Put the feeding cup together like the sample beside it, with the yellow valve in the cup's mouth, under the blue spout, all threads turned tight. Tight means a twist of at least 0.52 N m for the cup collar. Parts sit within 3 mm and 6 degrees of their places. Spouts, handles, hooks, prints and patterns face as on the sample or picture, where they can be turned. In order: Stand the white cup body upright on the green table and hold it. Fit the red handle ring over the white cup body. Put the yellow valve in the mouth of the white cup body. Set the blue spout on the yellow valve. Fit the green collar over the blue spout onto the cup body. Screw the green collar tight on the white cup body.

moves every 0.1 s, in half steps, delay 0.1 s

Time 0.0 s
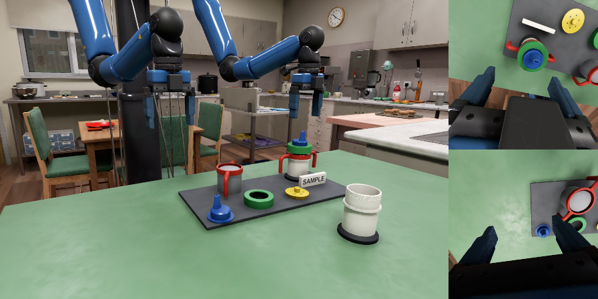C514 R466527420500600500584500553094e409493469 L565527468500600500416500446094e507488519

hold
R497502500497494500500 L500496490
R493508502492486501500 L500492473498500499500
R488514506484476505500 L501486448492500494500
R482518507476464509500 L503480422483500490500
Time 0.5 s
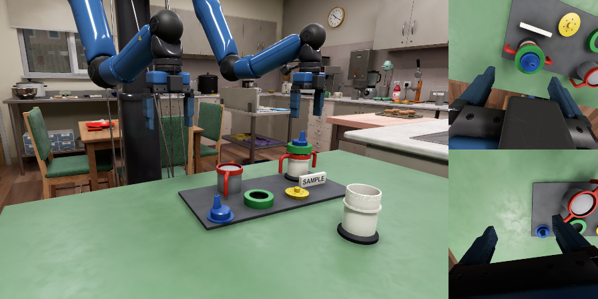C514 R465528420499600495580503560094e408493470 L565526464501600499416500446094e508487518

R475518506473454512500 L505474404475500484500
R474512505471450516500 L504472395472498481500
R473506502470448517500 L505468391470498480500
R473502502470448520500 L506468392468498479500
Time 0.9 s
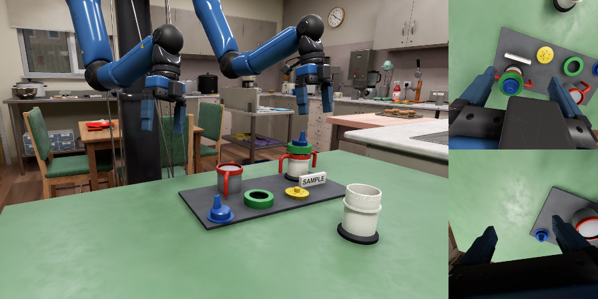C514 R460531421495596473553526581094e401496479 L566520442513597481416501446094e508485512

R473496502472450521500 L506468392467500480500
R474490501470452523500 L506468389467500480500
R476484499471452526500 L506468389468498479500
R476480499471452528500 L506466392468498479500
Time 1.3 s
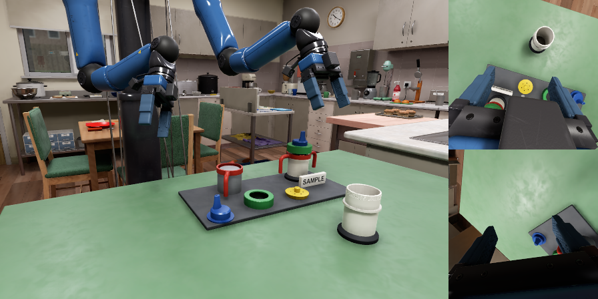C514 R455530421494586450514550585094e391498486 L567513418527587459416500445094e507483506

R477474500471452528500 L506466396470500480500
R479470502470454530500 L505468401473500482500
R480468500471458531500 L503474420480500487500
R483466502473460530500 L502482444488500493500
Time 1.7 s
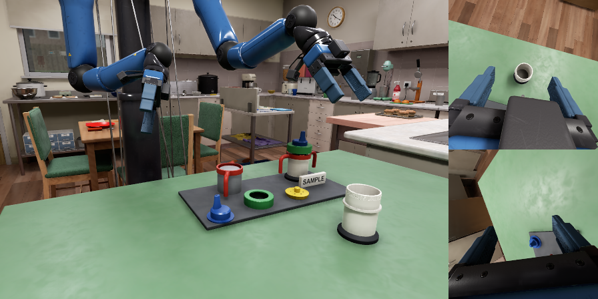C514 R450524421498572430472566569094e380498492 L569506396538573443417500444094e506478498

R488470503476468525500 L501490468
R492478501484480518500
R496486502492488511500
hold
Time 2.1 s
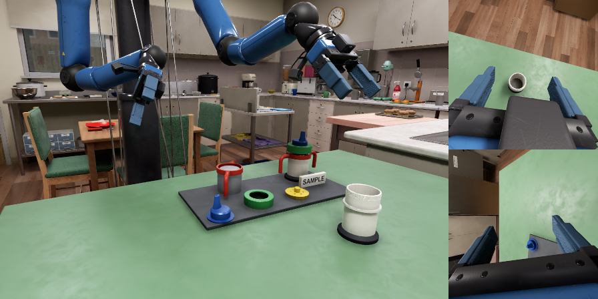C514 R447518422502561421448568551094e372497494 L569505390540570440417500444094e506474494

hold
hold
hold
R500502500 L500504500
R500512500e500512500 L500512500e500512500
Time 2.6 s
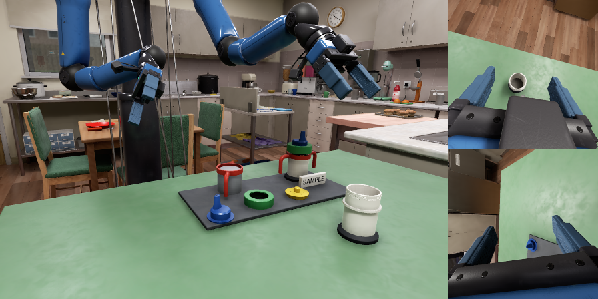C514 R447518422502560420446568550094e371497494 L569505390540570440417500444094e506475494

R500524500e500526500 L499524502e500526500
R500536500e500536500 L500536500e500538500
R500544500e497540500 L500544500e500540500
R500550500e497540500 L500550500e499542502
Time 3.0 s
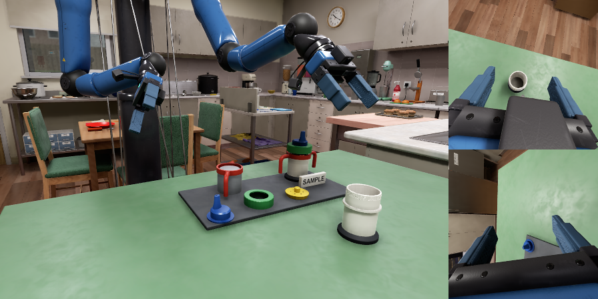C514 R447524422503560420446568550094e371502494 L569511390540570440417500444094e506479494

R500546500e497540500 L500546500e500540500
R499540502e500540500 L500538500e500540500
R499538502e500540500 L500536500e500540500
R500538500e500540500 L500538500e500540500
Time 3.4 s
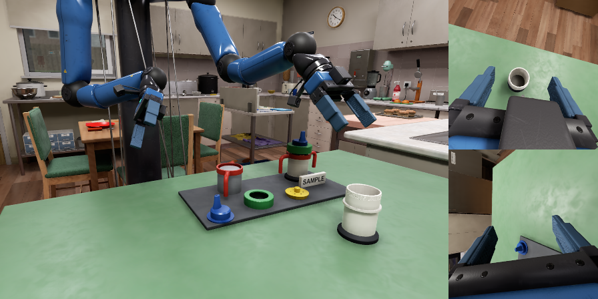C514 R447535422502560420446568550094e371511494 L569522390540570440417500444094e506489494

R500536500e500540500 L500536500e500540500
R500538500e500540500 L500538500e500540500
R500538500e500540500 L500538500e500540500
R500538500e500540500 L499538502e500540500
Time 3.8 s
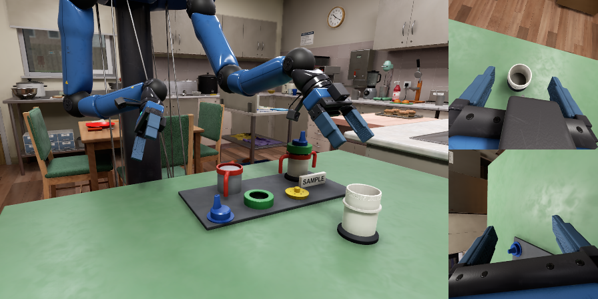C514 R447543422503560420446568550094e371520494 L569530390540570440417500444094e506497494

R500540500e500540500 L499540502e500540500
R500538500e500540500 L500538500e500540500
R500538500e500540500 L500538500e500540500
R500538500e500540500 L500538500e500540500
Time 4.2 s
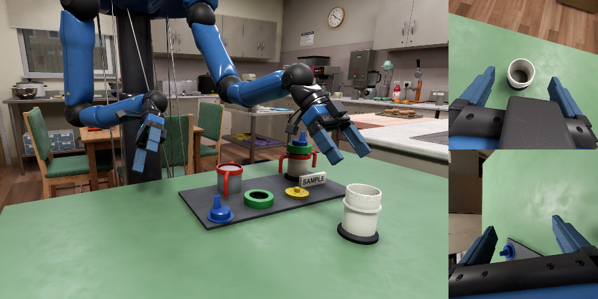C514 R447552422503560420446568550094e371529494 L569539390540570440417500444094e506506494

R499536502e500540500 L500536500e500540500
R499528502e500540500 L500528500e501540498
R500516500e501528498 L500514500e501526498
hold
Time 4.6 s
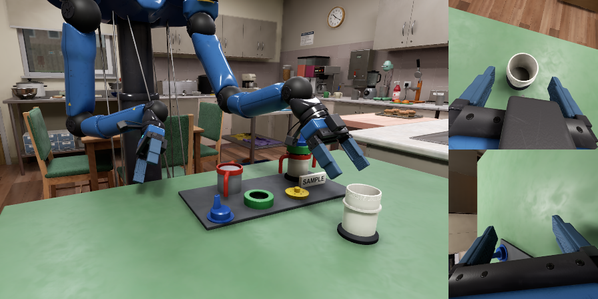C514 R447559422502560420446568550094e371538494 L569546390540570440417500444094e506515494

hold
L499502502
hold
hold
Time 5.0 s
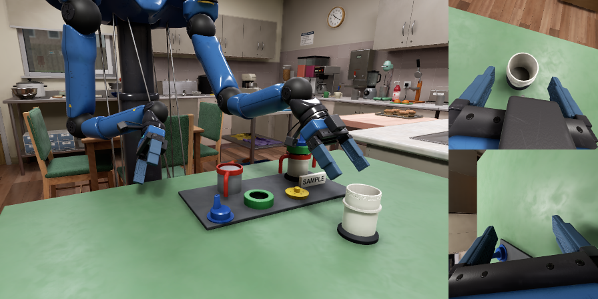C514 R447559422502560420446568550094e371539494 L569546390540570440417500444094e506516494

L506512489
L513526480
L521538468
L526544462
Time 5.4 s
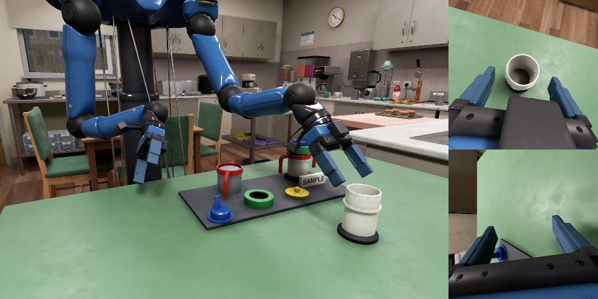C514 R447559422502560420446568550094e371539494 L571550387540570440417500444094e508514492

L521536468
L514522481
L506508492
hold
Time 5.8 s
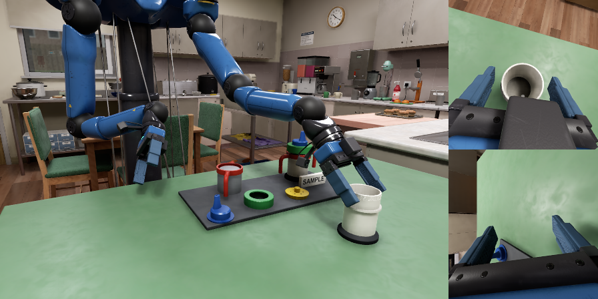C514 R447560422502560420446568550094e371539494 L575557381540570440417500444094e512505485

hold
hold
L500502500501500498463
hold
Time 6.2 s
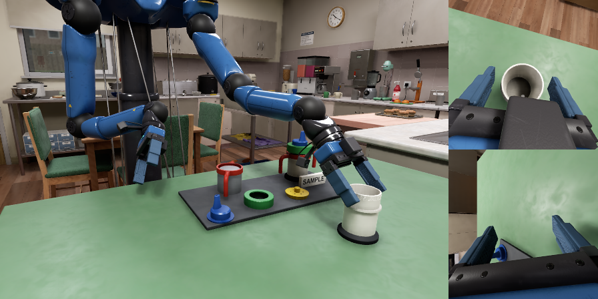C514 R447559422502560420446568550094e371539494 L575557381540570440417500444094e512504484

L500500500500500500500
hold
hold
hold
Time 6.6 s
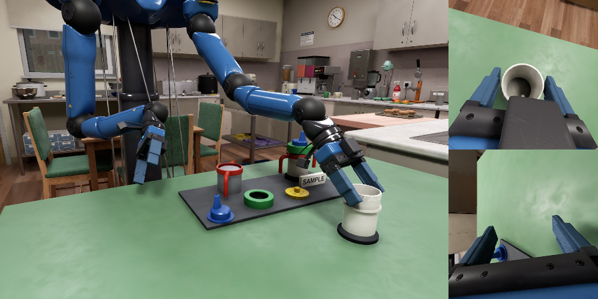C514 R447559422502560420446568550094e371539494 L575557381540570441417500444068e512504484

hold
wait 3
R500496500 L500494500
R500482500e500482500 L500480500e500484500
R499466502e500464500 L500462500e500466500
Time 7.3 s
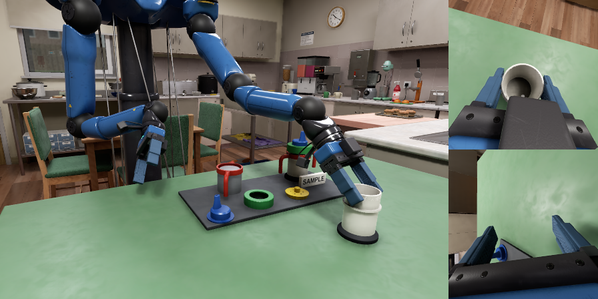C514 R447559422502560420446568550094e372539494 L575557381540570441417500444065e512504484

R499456502e500456500 L500452500e500458500
R499458502e500458500 L498454503e499462502
R499466502e497460500 L499462502e500462500
R500482500e497476500 L500480500e500474500
